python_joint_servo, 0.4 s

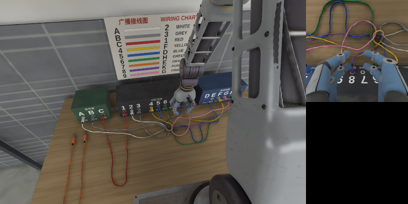R joints 6 33 126 0 19 -98, 683 -45 91, 3 0 -100, -4 100 0, 32, tips 18 -24 147, 18 24 147, -18 24 147, -18 -24 147. Torso joints 486. Base. Head -10 47. Camera 251 176 637, 67 -12 -73, -17 -99 0
arm.servo_j([0.101, 0.576, 2.204, 0.000, 0.332, -1.708])
arm.gripper.move(0.032)
arm.move_thumb(0.018, -0.024, 0.147)
arm.move_index(0.018, 0.024, 0.147)
arm.move_middle(-0.018, 0.024, 0.147)
arm.move_ring(-0.018, -0.024, 0.147)
torso.move(0.486)
base.move(0.000, 0.000, 0.000)
head.move(-0.171, 0.816)

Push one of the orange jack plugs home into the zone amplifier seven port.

arm.servo_j([-0.127, 0.567, 2.221, 0.013, 0.344, -1.497])
